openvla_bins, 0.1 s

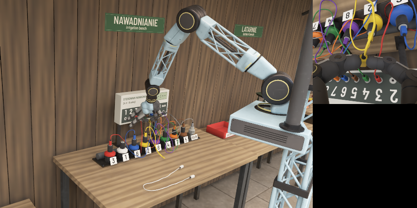R -46 108 1870, -8 74 67, -96 13 -26, 7, tips 0 -18 157, 30 126 155, 0 12 159, -30 126 155. Camera 868, 8 -96 -28

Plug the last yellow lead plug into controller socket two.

115 126 135 136 113 118 0 128 128 128 128 128 128 128 128 128 128 128 128
